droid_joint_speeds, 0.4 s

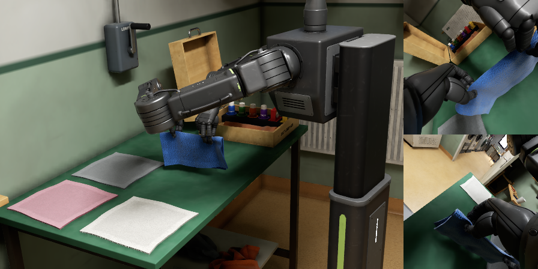R joints 77 18 -96 106 84 -48 -16, 368 106 953, 1 -1 -100, -19 98 -1, 2, tips 13 35 103, 20 50 105, 5 49 105, -9 36 47, -19 35 43. L joints 64 48 -74 97 95 -58 -39, 503 135 954, -1 0 -100, -19 98 0, 3, tips 13 -34 103, 19 -51 105, 5 -49 105, -8 -36 47, -18 -35 43. Torso joints 779. Base. Camera -651 1322 1532, 62 -71 -33, -76 -64 -4

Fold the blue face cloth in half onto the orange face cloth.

[0.00, 0.00, 0.00, 0.00, 0.00, 0.00, 0.00, 1.00, 0.000, 0.000, 0.000, 0.000, 0.000, 0.000, 0.000, 0.000, 0.000, 0.000, 0.000, 0.000, 0.000, 0.000, 0.000, 0.00, 0.00, 0.00, 0.00, 0.00, 0.00, 0.00, 1.00, 0.000, 0.000, 0.000, 0.000, 0.000, 0.000, 0.000, 0.000, 0.000, 0.000, 0.000, 0.000, 0.000, 0.000, 0.000, 0.000, 0.039, -0.184, -0.004]
